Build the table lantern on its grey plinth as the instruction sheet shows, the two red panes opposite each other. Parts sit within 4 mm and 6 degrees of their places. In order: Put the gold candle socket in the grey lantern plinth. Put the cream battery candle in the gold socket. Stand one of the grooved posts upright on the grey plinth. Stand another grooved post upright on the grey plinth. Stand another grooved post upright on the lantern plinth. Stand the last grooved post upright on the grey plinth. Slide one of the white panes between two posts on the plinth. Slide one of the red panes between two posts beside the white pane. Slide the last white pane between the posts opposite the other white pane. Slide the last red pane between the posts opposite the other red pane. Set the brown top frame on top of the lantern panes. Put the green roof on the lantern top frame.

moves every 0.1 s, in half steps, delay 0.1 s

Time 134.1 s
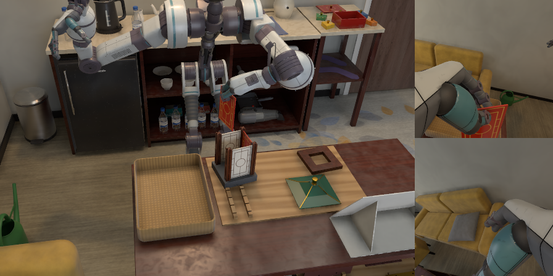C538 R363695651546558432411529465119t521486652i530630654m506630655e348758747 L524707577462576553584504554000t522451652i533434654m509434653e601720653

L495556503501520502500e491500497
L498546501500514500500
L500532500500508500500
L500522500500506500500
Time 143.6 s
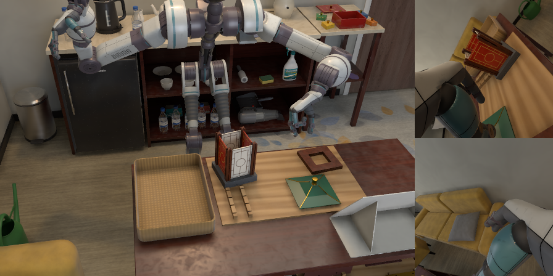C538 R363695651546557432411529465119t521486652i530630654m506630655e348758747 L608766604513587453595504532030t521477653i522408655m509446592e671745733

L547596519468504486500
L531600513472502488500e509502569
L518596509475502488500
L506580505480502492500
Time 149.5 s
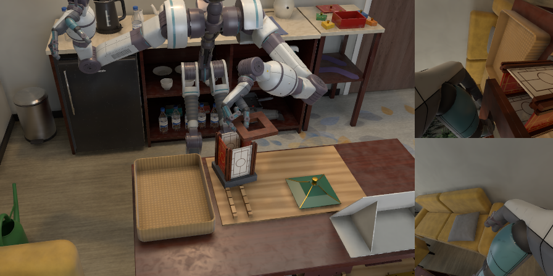C538 R363695651546558432411529465119t521486652i530630654m506630655e348758747 L535747585529564428594495534017t523468653i523417654m509444579e628761682

L442510486
L463516492
L481520496
L492520498
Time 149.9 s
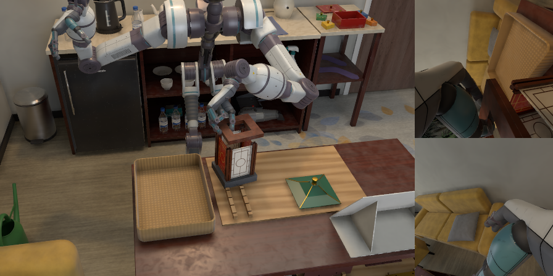C538 R363695651546558432411529465119t521486652i530630654m506630655e348758747 L522749582529563428594495534017t523468653i523417654m509444579e618762675

L497516499
L500512500
L501510502
L501510502t499477494
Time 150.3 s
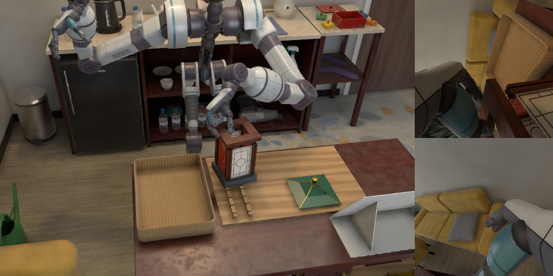C538 R363695651546558432411529465119t521486652i530630654m506630655e348758747 L521753582529563428594495534017t523468653i523417654m509444579e617764676

L500508500
L500504500
hold
hold
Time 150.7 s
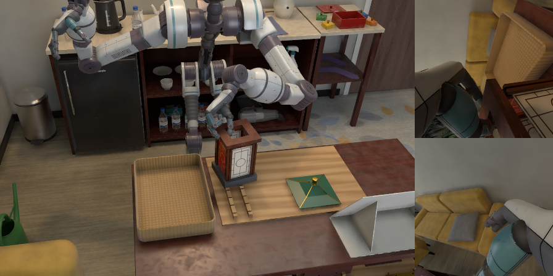C538 R363695651546558432411529465119t521486652i530630654m506630655e348758747 L521754582529563428594495534017t522468653i523417654m509444579e618765677

hold
L498502501500496500500
L498506501501494502500
L497512502
L501514502
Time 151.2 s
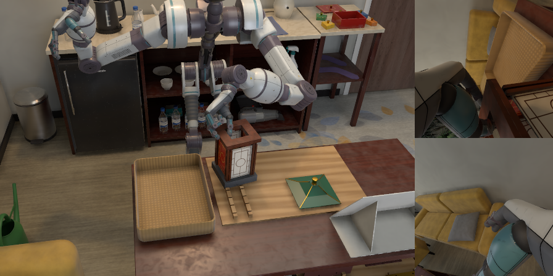C538 R363695651546558432411529465119t521486652i530630654m506630655e348758747 L521755582530564429593496536017t522468653i523417654m509444579e617766677

L501518502
L500518500
L498518501
L500516500
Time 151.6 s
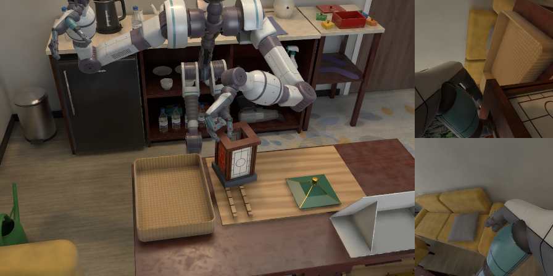C538 R363695651546558432411529465119t521486652i530630654m506630655e348758747 L521758582530564429593496536017t522468653i523417654m509444579e617768678

L500510500
hold
hold
R500500500
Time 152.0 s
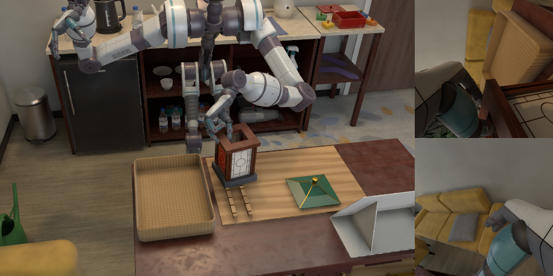C538 R363695651546558432411529465119t521486652i530630654m506630655e348758747 L521760583530564429593496536017t521468653i523417654m509444579e617769679

hold
L500502500500500500500t500489497i502511497
Lt501500500i500501500
L502500499t500501500i500499500
hold
L502496499t500500499
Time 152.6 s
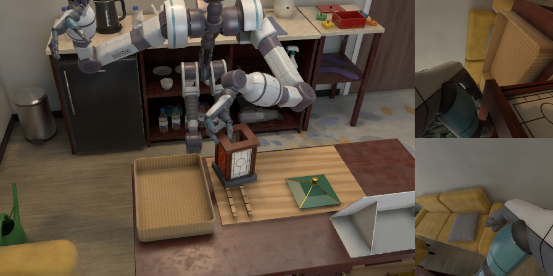C538 R363695651546558432411529465119t521486652i530630654m506630655e348758747 L521760583530564429593497536020t521470653i523415655m509444579e617769679

L500496500t500501500i500499500
L500480500t500505500i499495500m500500501
L500460500t500506501i499494500m500501506
L519444496500502500500t500504500m500502509
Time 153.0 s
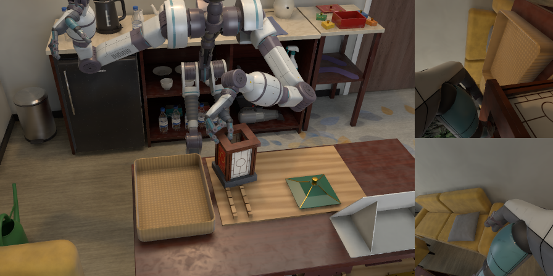C538 R363695651546558432411529465119t521486652i530630654m506630655e348758747 L521759582530564429593496536023t521472653i522413655m509444579e617769678

L551450489i500499500m500502509e540462502
L586464480500504500500t500495500i501505500m500500509
L603484477498504501500t501493499i501506499m500499505
L609498476498504501500t500499500i500501500m500499503
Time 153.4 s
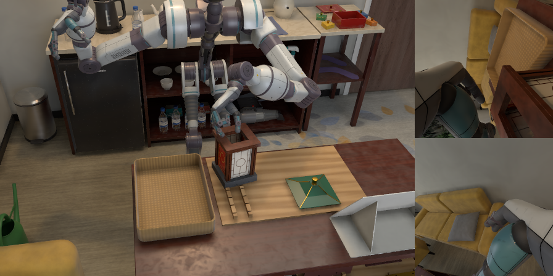C538 R363695651546558432411529465119t521486652i530630654m506630655e348758747 L529749580529563428594496535026t521474653i522410655m509447590e623762678

L611506474498506501500t500499500i500501500
L610510473498506501500t500495499i500506499m500500499
L609516476498506501500t500501500i500501500m499500500
L609516476498506501500t500500501i500501500
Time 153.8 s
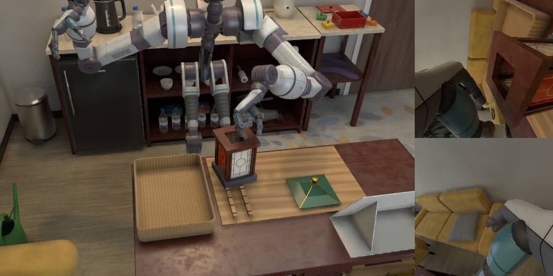C538 R363695651546558432411529465119t521486652i530630654m506630655e348758747 L551750575526563427595498531020t522470653i523414654m509446593e638759689

L611514474500506500500t500493499i501507499m500500498
L609514476500506500500t500500501i500499500m500500501
L609516476498506501500m500500501
L608520477498506501500i499495501
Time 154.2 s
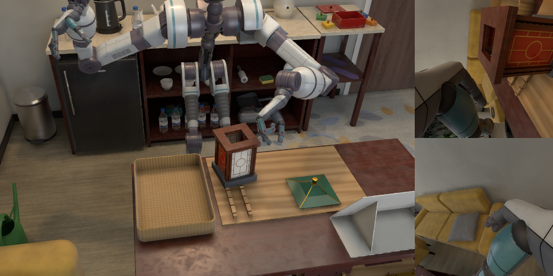C538 R363695651546558432411529465119t521486652i530630654m506630655e348758747 L573753570522563425596498527014t522466652i523419654m508446592e648757699

L608522474498506501500
L604528475
L602540476498504501500
L593556480498506501500
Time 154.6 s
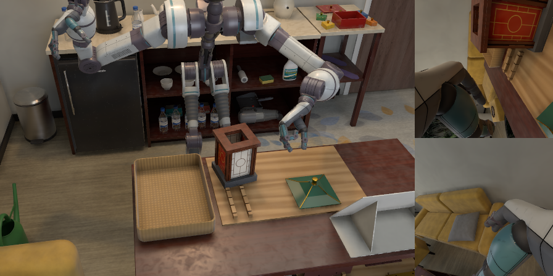C538 R363695651546558432411529465119t521486652i530630654m506630655e348758747 L595757565519562424597499523020t521470654i523414655m508446593e655755706

L585570483497506499500
L565580485
L545588488499502498500
L524582493500502500500
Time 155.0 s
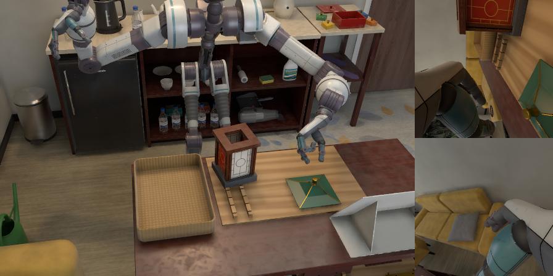C538 R363695651546558432411529465119t521486652i530630654m506630655e348758747 L612770561516561422598500520020t521470654i523414655m508446593e656758711

L511570498500502500500
L504546499
L501522502
hold
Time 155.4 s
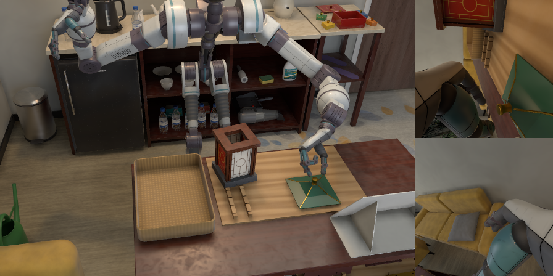C538 R363695651546558432411529465119t521486652i530630654m506630655e348758747 L615784560514561422598500518020t521470654i523414655m508446593e654763713

hold
L500502500
hold
hold
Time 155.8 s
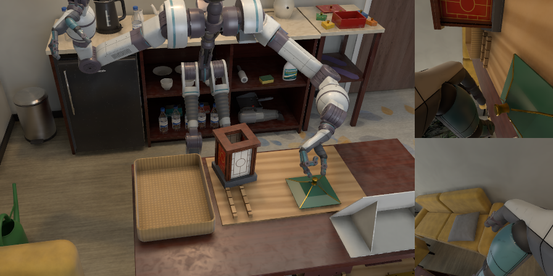C538 R363695651546558432411529465119t521486652i530630654m506630655e348758747 L615785560515561422598500519020t521470654i523414655m508446593e654763713

L500522500e499502503
L500542500t500497500i500502500
L500554500t500495499
L500544500t500492498i500506499m500500498
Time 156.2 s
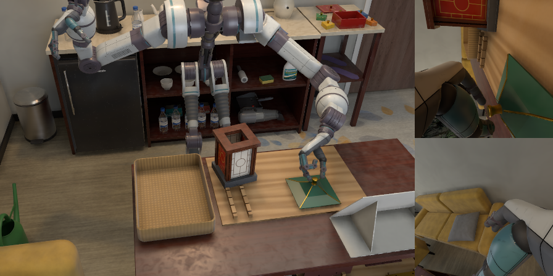C538 R363695651546558432411529465119t521486652i530630654m506630655e348758747 L615790560515561422598500519018t522469654i523415655m508446593e654764714

L500526500t500499500i500501500m500499500
Li500501500m500500501
Lt500503501
Lt500499500
Lt500495500i500504500
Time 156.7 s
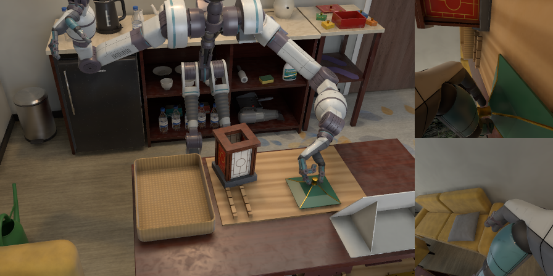C538 R363695651546558432411529465119t521486652i530630654m506630655e348758747 L615795560515561422598500519015t521467653i523417655m508446593e652767714

Lt500494500
Lt500495500i501504500
Lt500495500i501504500
Lt500495500i501504500
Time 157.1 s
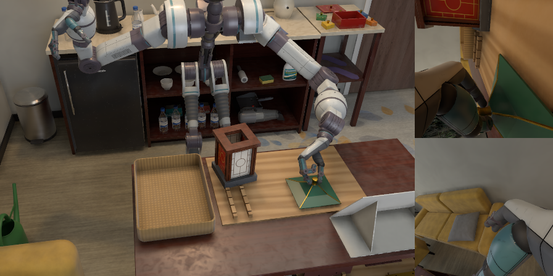C538 R363695651546558432411529465119t521486652i530630654m506630655e348758747 L615795560515561422598500519008t522461653i523421655m508446593e652767714

Lt500495500i500504500
Lt500497499i500503499
Lt501489496i501511496m500500497
Lt502482494i503518494m500501496
L500498500t502480493i503519494m500501496
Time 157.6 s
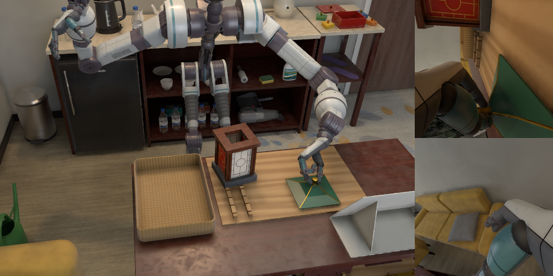C538 R363695651546558432411529465119t521486652i530630654m506630655e348758747 L615795560515561422598500519003t522458653i524424654m508446592e652767714

L500484500t502480493i503519494m500500496
L500470500m500500496
L500458500i503519493m500500496
L499462503m500500496
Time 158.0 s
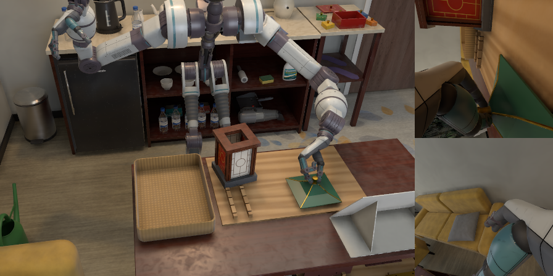C538 R363695651546558432411529465119t521486652i530630654m506630655e348758747 L615792560515561422598500519001t522457653i524425655m508446587e653766714

L499474503
L500488500m500500496
hold
Lm500499497
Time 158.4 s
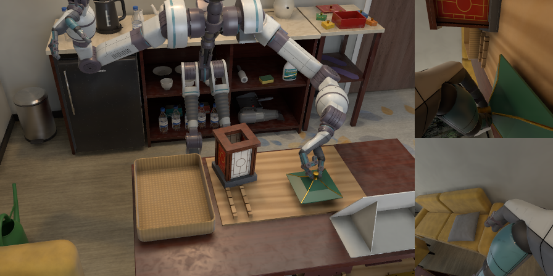C538 R363695651546558432411529465119t521486652i530630654m506630655e348758747 L615787561515561422598500519001t522457653i524425654m509446582e654764714

hold
L501488502
L501468502m500499499
L498442501500498500500
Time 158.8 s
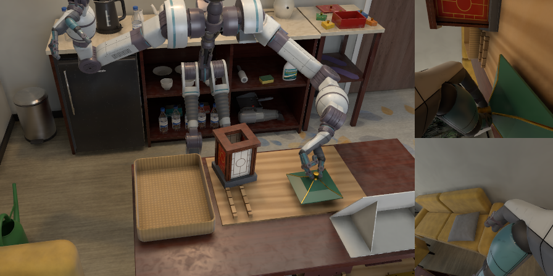C538 R363695651546558432411529465119t521486652i530630654m506630655e348758747 L615787560515561422598500519002t522457653i524425654m509445580e654764713

L497422502e513468491
L492406503500496500500e516460489
L486392505e515456487
L472390509498496501500e510460483
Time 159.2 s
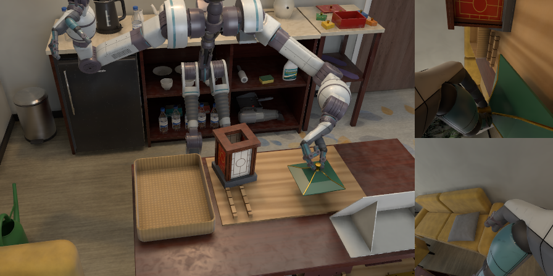C538 R363695651546558432411529465119t521486652i530630654m506630655e348758747 L615773561516561422598500520002t522457653i524425654m509444579e656758712

L457388515499494503500e507462483
L439400520501494502500
L425410525500494500500
L411428530500494500500
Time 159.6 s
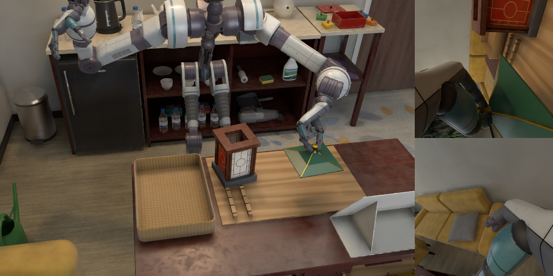C538 R363695651546558432411529465119t521486652i530630654m506630655e348758747 L607751563518561423597501524002t522457653i524425654m509444579e658751708

L402442534498494501500
L395456534498496501500
L388466536498496501500
L388472536499494503500
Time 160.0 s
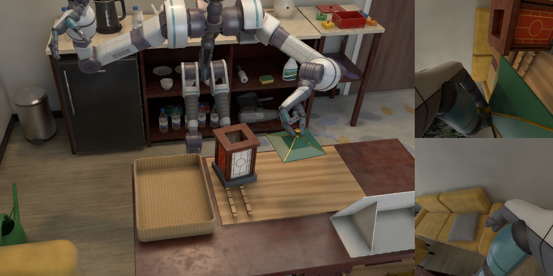C538 R363695651546558432411529465119t521486652i530630654m506630655e348758747 L588739570521561423596501528002t522457653i524425654m509444579e655749703

L387478537501494502500
L388480538500494500500
L386482540500496500500
L388484538498496501500
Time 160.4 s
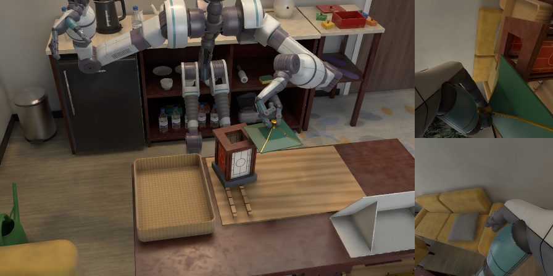C538 R363695651545558432411529465119t521486652i530630654m506630655e348758747 L566735577524561424595502532002t522457653i524425654m509444579e648750694

L393490535498496501500
L405496531
L419504527500498500500
L439512520501498502500e467508474
